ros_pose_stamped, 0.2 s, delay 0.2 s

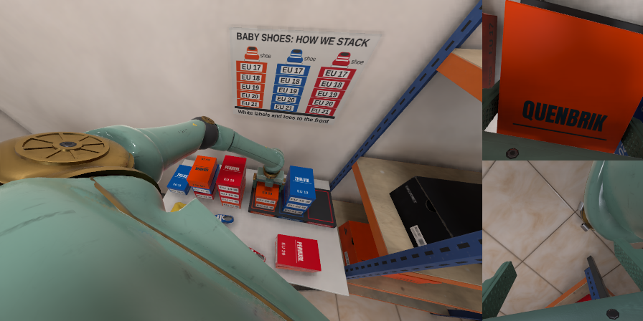R 26 -310 561, 0 1 -100, 1 100 1, 110. L 464 212 831, 0 -1 -100, 49 -87 1, 110. Base. Head 41 50. Camera 86 50 1506, 48 42 -77, 65 -76 0
right_pose: {position: {x: 0.0262, y: -0.3100, z: 0.5608}, orientation: {x: 0.006, y: 1.000, z: 0.003, w: 0.001}}
right_gripper: {position: 0.1100}
left_pose: {position: {x: 0.4644, y: 0.2118, z: 0.8313}, orientation: {x: 0.967, y: 0.254, z: 0.001, w: 0.003}}
left_gripper: {position: 0.1098}
base: {forward: 0.0000, left: 0.0000, turn_left: 0.000}
head: {pan: 0.714, tilt: 0.880}

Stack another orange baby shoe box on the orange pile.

right_pose: {position: {x: 0.0260, y: -0.3100, z: 0.5608}, orientation: {x: 0.006, y: 1.000, z: 0.003, w: 0.001}}
left_pose: {position: {x: 0.4643, y: 0.2118, z: 0.8759}, orientation: {x: 0.967, y: 0.254, z: 0.001, w: 0.003}}
